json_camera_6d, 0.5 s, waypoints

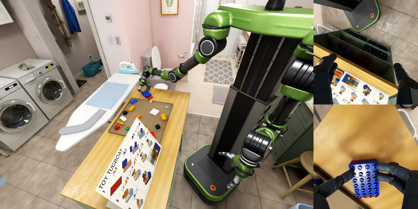R -125 -131 1484, 5 77 64, 80 -41 44, 45, tips 0 -32 129, 12 30 129, -12 30 129. L 341 318 700, -19 50 84, -4 85 -52, 126, tips 0 75 145, 12 -74 147, -12 -74 147. Base. Camera 880, -6 -76 -65
{"right": {"position": [-0.125, -0.131, 1.484], "rotation": [-0.600, -0.491, 0.632, 0.798, -0.414, 0.437], "gripper": 0.045, "thumb": [0.000, -0.032, 0.129], "index": [0.012, 0.030, 0.129], "middle": [-0.012, 0.030, 0.129]}, "left": {"position": [0.341, 0.318, 0.700], "rotation": [0.981, 0.136, 0.139, -0.044, 0.852, -0.521], "gripper": 0.126, "thumb": [0.000, 0.075, 0.145], "index": [0.012, -0.074, 0.147], "middle": [-0.012, -0.074, 0.147]}, "base": [0.000, 0.000, 0.000]}

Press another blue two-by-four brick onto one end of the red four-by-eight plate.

{"right": {"position": [-0.131, -0.135, 1.440], "rotation": [-0.645, -0.464, 0.607, 0.763, -0.443, 0.471], "gripper": 0.052, "thumb": [0.000, -0.035, 0.133], "index": [0.012, 0.033, 0.133], "middle": [-0.012, 0.034, 0.133]}, "left": {"position": [0.341, 0.319, 0.700], "rotation": [0.981, 0.136, 0.139, -0.044, 0.853, -0.520], "gripper": 0.126, "thumb": [0.000, 0.075, 0.145], "index": [0.012, -0.074, 0.147], "middle": [-0.012, -0.074, 0.147]}, "base": [0.000, 0.000, 0.000]}
